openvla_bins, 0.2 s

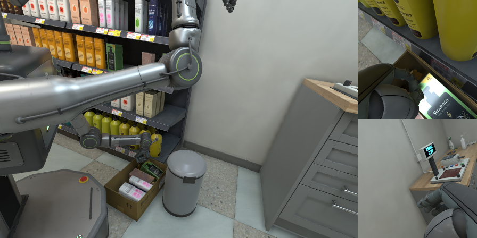R 128 -450 627, 6 11 99, 99 10 -7, 114, tips 18 -13 147, 25 124 148, 5 125 149, -15 125 145, -33 123 122. L -238 344 1243, 26 95 19, 73 -7 -68, 0, tips 39 -93 112, 35 -125 146, 6 -48 76, -12 -45 70, -26 -45 65. Camera 1045, 13 -89 -44

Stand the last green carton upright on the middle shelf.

128 128 128 128 128 128 255 128 128 128 128 128 128 128 128 128 128 128 128 128 128 128 128 128 128 128 128 128 0 128 128 128 128 126 128 128 128 128 128 128 128 128 128 128
